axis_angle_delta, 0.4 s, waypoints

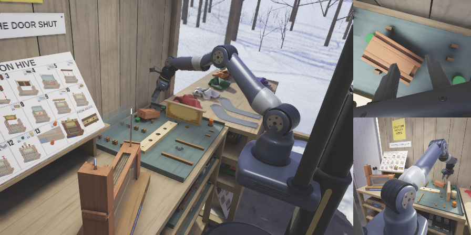R 741 -160 123, 35 21 -91, 53 -85 1, 42. Base. Camera 84 987 639, 36 -83 -43, -89 -44 9

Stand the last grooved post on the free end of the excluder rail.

position: -0.9 1.4 -0.8; rotation: -0.08 0.09 0.99 28.6; gripper: 9.0
base: 0.0 0.0 0.0
